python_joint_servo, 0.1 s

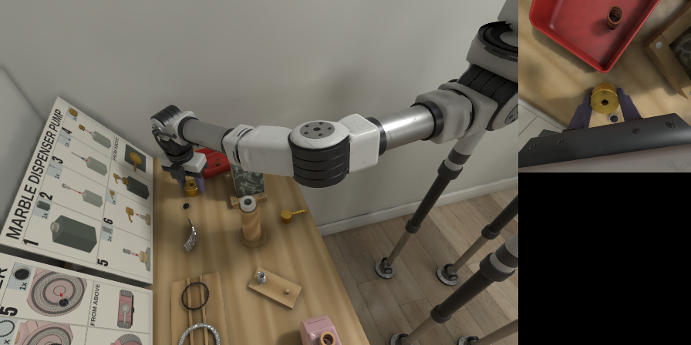R joints -33 90 103 65 84 79 -110, 879 6 20, -1 0 -100, -98 22 1, 44. Torso joints 635. Base. Camera 604 512 644, 11 -67 -74, -99 -10 -6
arm.servo_j([-0.568, 1.579, 1.794, 1.141, 1.467, 1.378, -1.914])
arm.gripper.move(0.044)
torso.move(0.635)
base.move(0.000, 0.000, 0.000)

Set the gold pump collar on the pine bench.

arm.servo_j([-0.561, 1.578, 1.797, 1.131, 1.467, 1.384, -1.911])
arm.gripper.move(0.062)
